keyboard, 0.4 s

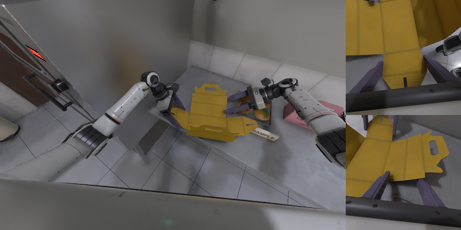R 297 488 431, -75 64 16, 21 0 98, 75. L 45 500 360, 52 85 -11, -21 0 -98, 111. Base. Camera 524, 0 80 60, 100 0 0

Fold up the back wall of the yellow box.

R> x46 L> x3
